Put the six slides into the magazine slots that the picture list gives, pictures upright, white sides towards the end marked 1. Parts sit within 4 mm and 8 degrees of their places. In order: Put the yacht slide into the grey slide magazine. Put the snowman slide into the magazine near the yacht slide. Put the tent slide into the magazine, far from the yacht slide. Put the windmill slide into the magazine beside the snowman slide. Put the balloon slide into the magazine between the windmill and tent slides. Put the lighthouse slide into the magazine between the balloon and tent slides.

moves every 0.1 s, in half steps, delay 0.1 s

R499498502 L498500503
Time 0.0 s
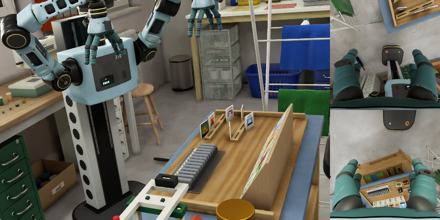C520 R440565587500600500570500572112t519434631i519566631m481566631r481434631e368536589 L529559623500600500430500429112t519566631i519434631m481434631r481566631e497537684

L495500509
L486500515
L469498533e506476557
L448498553e513470589
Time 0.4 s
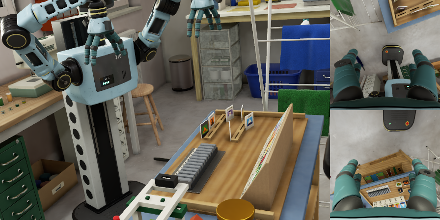C520 R440565587500600500570500572112t519434631i519566631m481566631r481434631e368536589 L528559624500600500430500429112t519566631i519434631m481434631r481566631e497536686

L431498571e521474610
L420498581e529488612
L418498584e527498604
L418498584e526508594
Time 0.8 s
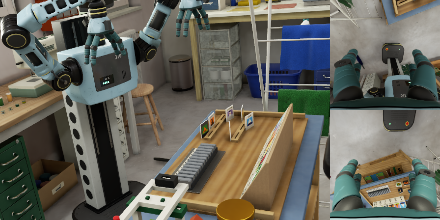C520 R440565587500600500570500572112t519434631i519566631m481566631r481434631e368535588 L517559635501600500430500429112t519566631i519434631m481434631r481566631e500531703

R499500502 L419498582e518510585
L421498583e513512577
L432498572e511514560
L451498552e512514539
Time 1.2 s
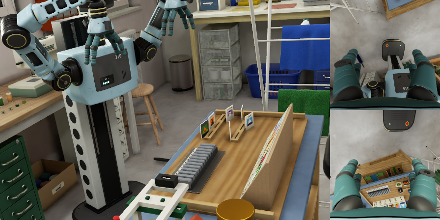C520 R440565587500600500570500572112t519434631i519566631m481566631r481434631e368536588 L504559649501600499430500429112t519566631i519434631m481434631r481566631e503532719

L470498531e512510519
hold
hold
hold
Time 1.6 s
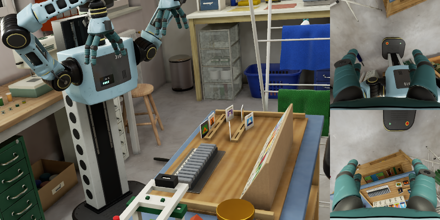C520 R440565587500600500570500572112t519434631i519566631m481566631r481434631e368535588 L499559654501600500430500429112t519566631i519434631m481434631r481566631e504534724

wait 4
L498498503
hold
hold
hold
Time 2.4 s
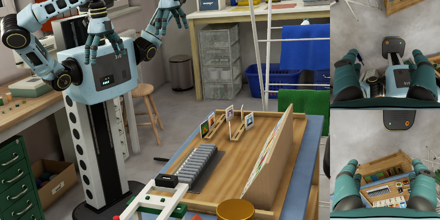C520 R440565587500600500570500572112t519434631i519566631m481566631r481434631e368535588 L498559655500600500430500429112t519566631i519434631m481434631r481566631e505534724

hold
R497498501
R492496493498504499500
R483492481498508496500
R470486464495514493500e468504507
R453480449495520488500e453508512
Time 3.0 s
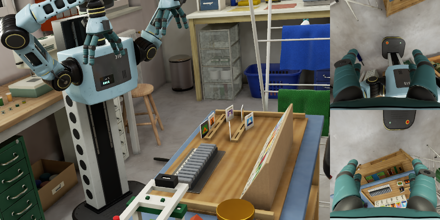C520 R439564585501600499572500570112t519434631i519566631m481566631r481434631e367536588 L499559655500600500430500429112t519566631i519434631m481434631r481566631e505534725

R438476436495526485500e440512516
R422474424496530484500e428520516
R405476417498534480500e419528515
R390484410500536477500e412540516
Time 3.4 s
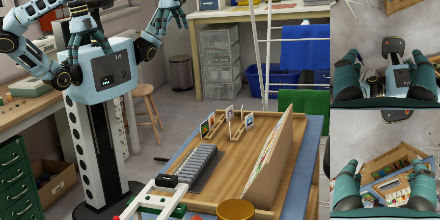C520 R428560573510599496581494558112t519434631i519566631m481566631r481434631e357538590 L498559655500600500430500429112t519566631i519434631m481434631r481566631e505534724

R378496408502538473500e408554515
R373512409506536474500e410568512
R374530414509532473500e416582504
R386552422513526473500e426594496
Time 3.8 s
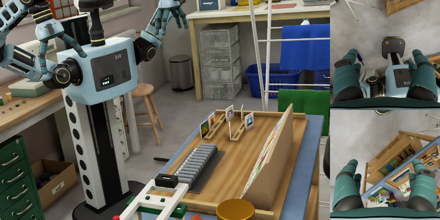C520 R408560557525597495590479539112t519434631i519566631m481566631r481434631e341547593 L498559655500600500430500429112t519566631i519434631m481434631r481566631e505534724

R407572429518520473500e441604486
R435590436520512474500e460606477
R468600444520502477500e481608466
R503602455519494483500e505602452
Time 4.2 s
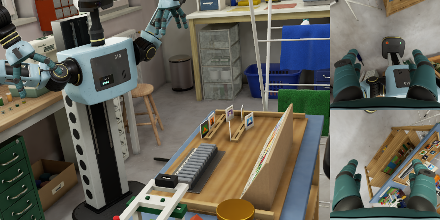C520 R393572545541591502588459526112t519434631i519566631m481566631r481434631e330564591 L498559654500600500430500429112t519566631i519434631m481434631r481566631e505534724

R540598468516484489500e524592442
R570588479511476493500e542576436
R594572490505470499500e560560433
R607554500497466505500e573538434 Le498498499
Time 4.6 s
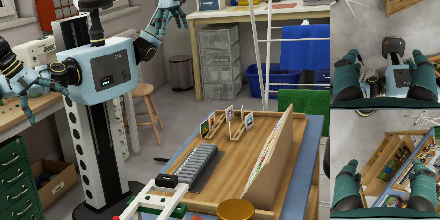C520 R400589539548587515581450530112t519434631i519566631m481566631r481434631e332581582 L498559654500600500430500429112t519566631i519434631m481434631r481566631e505534724

R613536509491466511500e579516440 Le499498497
R612516515484464516500e583490446 Le500500496
R605502518477466519500e582472455
R592492517473470522500e572460468
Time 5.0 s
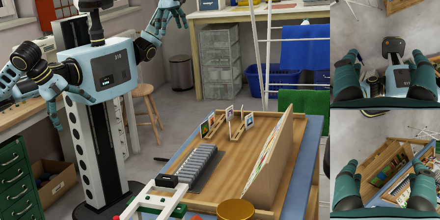C520 R419596540538590520576457548112t519434631i519566631m481566631r481434631e345585572 L498559654500600500430500429112t519566631i519434631m481434631r481566631e504534724

R577484515471476522500e567450477
R561478510469480521500e556444487
R547474507469484521500e547442495
R535472504470488519500e539444500
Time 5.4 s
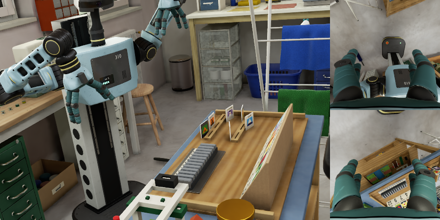C520 R431593541523597509572477565112t519434631i519566631m481566631r481434631e357577567 L498559654500600500430500429112t519566631i519434631m481434631r481566631e505534724

R524474503473492519500e533450503
R516476500476494514500e525458505
R510480499481496512500e518468506
R505484499486498508500e510476506
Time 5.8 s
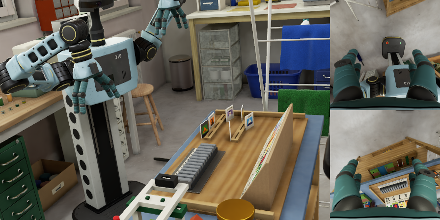C520 R435589541512599495570495571112t519434631i519566631m481566631r481434631e363568567 L498559655500600500430500429112t519566631i519434631m481434631r481566631e505534724

hold
hold
hold
hold
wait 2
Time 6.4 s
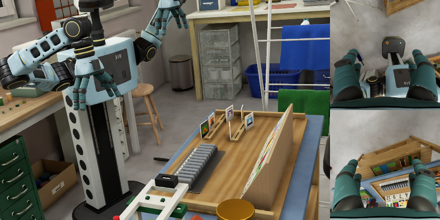C520 R436588540510599490570500571112t519434631i519566631m481566631r481434631e365565568 L498559654500600500430500429112t519566631i519434631m481434631r481566631e505534724

R500496504
hold
hold
R498498503
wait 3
B503499504
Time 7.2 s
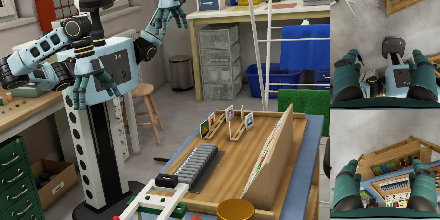C520 R436588541510599490570500571112t519434631i519566631m481566631r481434631e364565568 L498559654500600500430500429112t519566631i519434631m481434631r481566631e505534724

B512495514
B525490529
B538485544
B547482555
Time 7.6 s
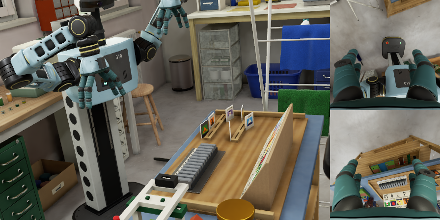C520 R443587538511599490567500574112t519434631i519566631m481566631r481434631e372565561 L501558655500600500433500426112t519566631i519434631m481434631r481566631e505534723

B552481561
B554481563
B552481561
B545483554
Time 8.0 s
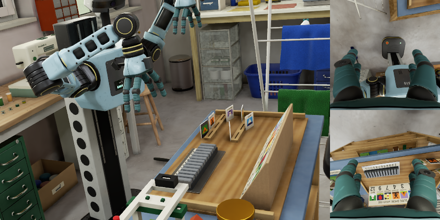C520 R479588525512599493553500585112t519434631i519566631m481566631r481434631e404565536 L516559649500600500447500415112t519566631i519434631m481434631r481566631e507534719

B536487542
B524491528
B511496513
hold
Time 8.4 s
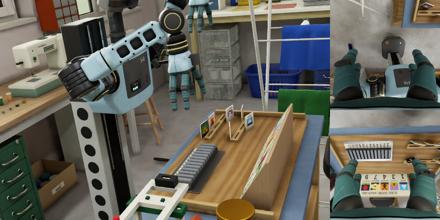C520 R508588520512599494542500591112t519434631i519566631m481566631r481434631e431565522 L528559648500600500458500409112t519566631i519434631m481434631r481566631e509534717

hold
hold
hold
hold
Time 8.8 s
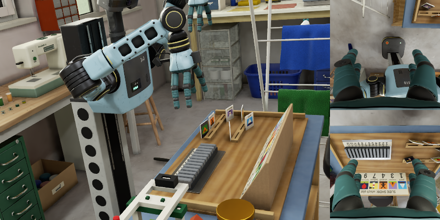C520 R507587521513599494541500591112t519434631i519566631m481566631r481434631e432565521 L527559649500600500459500409112t519566631i519434631m481434631r481566631e510534717

hold
hold
Rt500505500i500500499m500505498r500495498
Rt500508501i500496501m500514493r500486493
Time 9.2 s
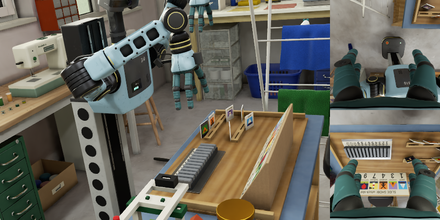C520 R508588520512599494541500591112t519434631i519566631m481566631r481434631e432565521 L528559649500600500459500409112t519566631i519434631m481434631r481566631e510534716

Rt500515503i500490503m500514493r500486493
Rt500517502i500489503m500513492r500487492
Rt500515501i500490502m500513491r500487491
Rt500511499i500493501m500512491r500488491
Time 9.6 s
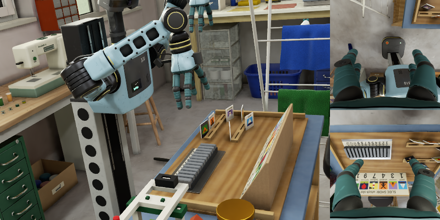C520 R508588520512599494541500591093t519449634i519558633m481579625r481421625e432565521 L528559649500600500459500409112t519566631i519434631m481434631r481566631e510534716

Rt500510498i500494501m500508494r500492494
Rt500509498i500494500m500505496r500495496
Ri500495500
Ri500496499
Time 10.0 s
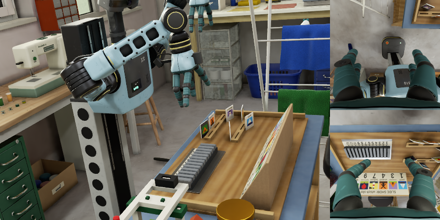C520 R508588520513599494541500591071t519463632i519550634m481590617r481410617e432565521 L528559649500600500459500409112t519566631i519434631m481434631r481566631e510534716

Ri500496499m500501499r500499499
Ri500495499
Ri500494500
Ri500494499
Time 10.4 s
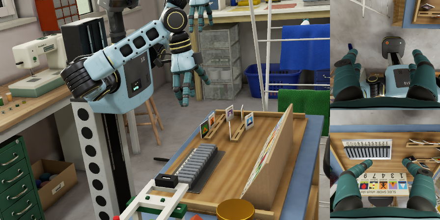C520 R508588520512599494541500591062t519466631i519544633m481592615r481408615e432565521 L528559649500600500459500409112t519566631i519434631m481434631r481566631e510534716

R501502504i500495499
R506508508500502500500i500496499
R524516519500506500500i500496499
R548528536500510500500i500496499
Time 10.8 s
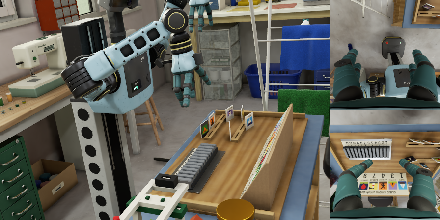C520 R509589521512599494542500591056t519466631i519538632m481592615r481408615e432565521 L528559649500600500459500409112t519566631i519434631m481434631r481566631e510534716

R577540559500516500500
R602552577500520500500i500498499
R619560588499524498500
R626568593499526498500 L500500503
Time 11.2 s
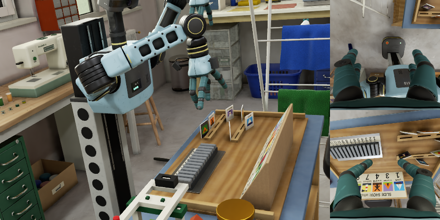C520 R522596530511599493550500586052t519466631i519534631m481592615r481408615e442564524 L528559649500600500459500409112t519566631i519434631m481434631r481566631e510534716

R629568596500526497500
R629568596500526497500
R619562591500524497500
R605556580500522497500
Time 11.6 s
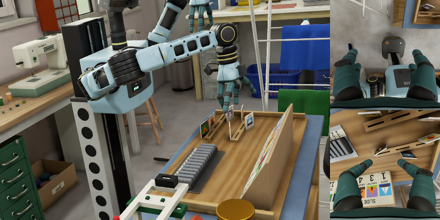C520 R544607546509599491563501578052t519466631i519534631m481592615r481408615e463564533 L528559649500600500459500409112t519566631i519434631m481434631r481566631e510534716

R579544562499516496500
R552530540499512496500
R525518521
R509508508
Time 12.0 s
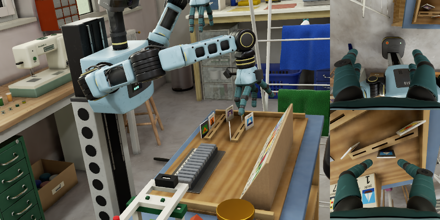C520 R558615556509599490570501571052t519466631i519534631m481592615r481408615e477567546 L528559649500600500459500409112t519566631i519434631m481434631r481566631e510534717

hold
hold
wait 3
R496498498
hold
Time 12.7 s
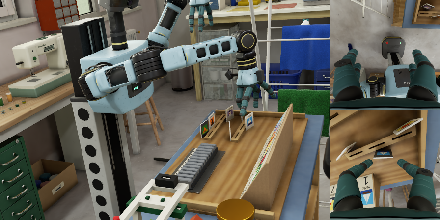C520 R559615556510599490571500571052t519466631i519534631m481592615r481408615e478568547 L528559649500600500459500409112t519566631i519434631m481434631r481566631e510534717

hold
hold
hold
R497502500500498500500
R494506499500496500500
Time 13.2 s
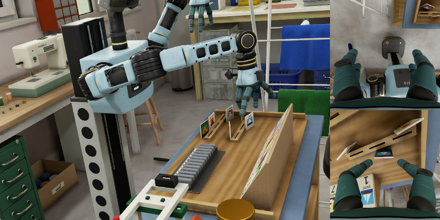C520 R558615556510599490571500571052t519466631i519534631m481592615r481408615e478568546 L528559649500600500459500409112t519566631i519434631m481434631r481566631e510534717

R494514499
R494520499500496500500e496502495
R494524499
R497524500
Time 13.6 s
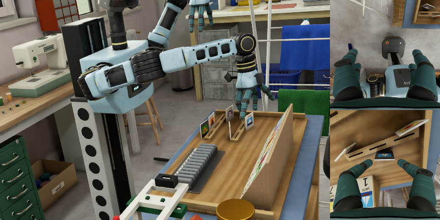C520 R558618556510599490569500572052t519466631i519534631m481592615r481408615e478569546 L528559649500600500459500409112t519566631i519434631m481434631r481566631e510534717

R497520500
R497514500
hold
hold
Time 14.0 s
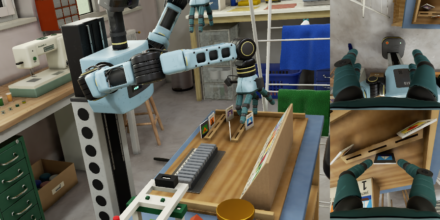C520 R558621556510599490569500573052t519466631i519534631m481592615r481408615e477569545 L528559649500600500459500409112t519566631i519434631m481434631r481566631e510534717

hold
Rt500506500i500494500
hold
hold
Ri500496500
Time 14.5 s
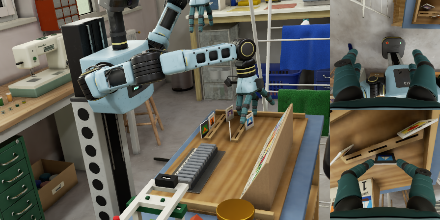C520 R558622556510599490569500573044t519470632i519531631m481592615r481408615e477569545 L528559649500600500459500409112t519566631i519434631m481434631r481566631e510534717

Rt500503499i500494500
Rt500504498i500492499
Rt500505498i500491499
Rt500506498i500490498
Rt500506500i500489498
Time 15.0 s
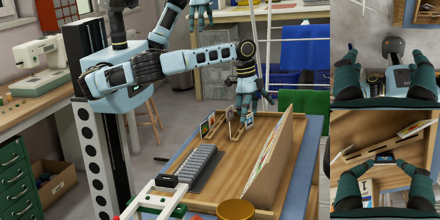C520 R558622556510599490569500573042t519471630i519530632m481592615r481408615e477569545 L528559649500600500459500409112t519566631i519434631m481434631r481566631e510534717

hold
hold
R498488501
R497476500
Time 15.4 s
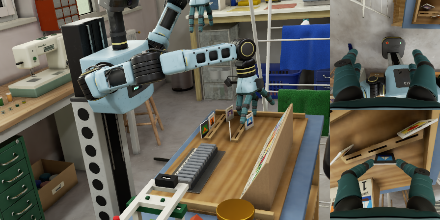C520 R558622556510599490569500573042t519471631i519529632m481592615r481408615e477569545 L528559649500600500459500409112t519566631i519434631m481434631r481566631e510534717

R496454498500496500500
R492440496500490500500
R481430487502476499500
R472434476502460499500
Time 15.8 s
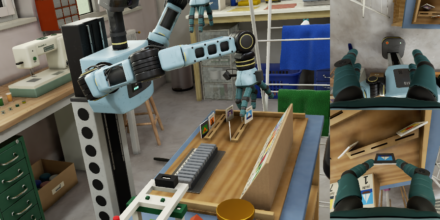C520 R557614556510599491566500575042t519471631i519529632m481592615r481408615e477567545 L528559649500600500459500409112t519566631i519434631m481434631r481566631e510534717

R459450463502440499500
R450470455501428502500
R443486453501420502500
R441494453501416502500
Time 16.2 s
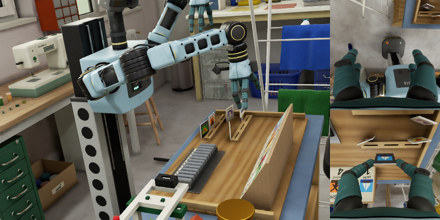C520 R551606550513599496536499593042t519471631i519529632m481592615r481408615e470565539 L528559649500600500459500409112t519566631i519434631m481434631r481566631e510534717

R439498452501416502500
R438500453501414502500
R435500453501414502500
R435500453501414502500
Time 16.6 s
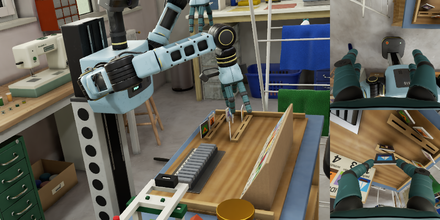C520 R541606541513599503487498599042t519471631i519529632m481592615r481408615e460567530 L528559649500600500459500409112t519566631i519434631m481434631r481566631e510534717

R434500451501416502500
R434500451501416502500
R431502451501416502500
R432508452501418502500
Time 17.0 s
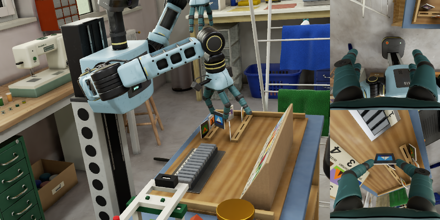C520 R529606533510599510440498580042t519471631i519529632m481592615r481408615e451571524 L528559649500600500459500409112t519566631i519434631m481434631r481566631e510534717

R439518457501426502500
R447528464500436503500e466514487
R463530474500456503500
R477526485498474501500
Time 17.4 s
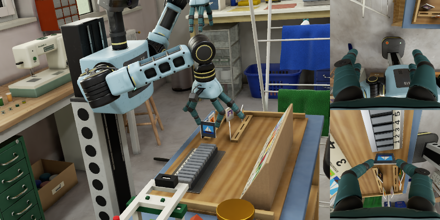C520 R520609526505599514414497552042t519471631i519529632m481592615r481408615e444574521 L528559649500600500459500409112t519566631i519434631m481434631r481566631e510534717

R489516496500488500500
hold
hold
hold
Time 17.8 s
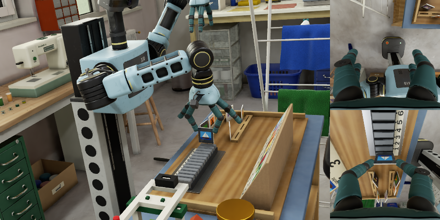C520 R517612524503599514409496541042t519471631i519529632m481592615r481408615e441575520 L528559649500600500459500409112t519566631i519434631m481434631r481566631e510534717

hold
hold
hold
R500498503
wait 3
R498500501
R499502498499500498500
R499506498497500497500
R499508498
R497510500497500497500
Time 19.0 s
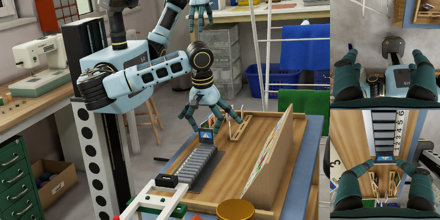C520 R517613524503599514409497541042t519471631i519529632m481592615r481408615e441575520 L528559649500600500459500409112t519566631i519434631m481434631r481566631e510534717

R497512500
R498512501
R498512501
R498512501
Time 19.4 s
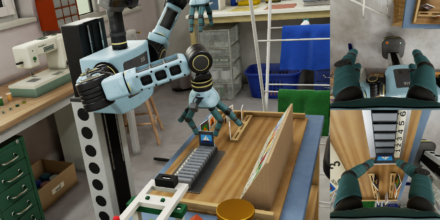C520 R517615524504599513409499541042t519471631i519529632m481592615r481408615e440576520 L528559649500600500459500409112t519566631i519434631m481434631r481566631e510534717

R498512501
R498512501
R498514501
R498514501
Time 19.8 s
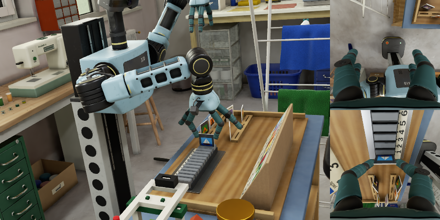C520 R517617524504599512409499541042t519471631i519529632m481592615r481408615e440577519 L528559649500600500459500409112t519566631i519434631m481434631r481566631e510534717

R500512503
R500508503
hold
hold
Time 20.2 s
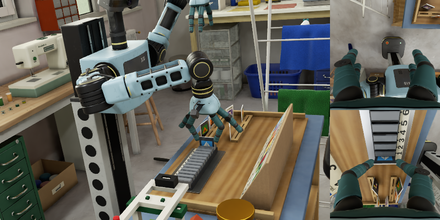C520 R517620524504599512409499541042t519471631i519529632m481592615r481408615e439578519 L528559649500600500459500409112t519566631i519434631m481434631r481566631e510534717

Rt500494500i500505500
Rt500488500i500509500
Rt500484499i500511500
Rt500495500i500506500
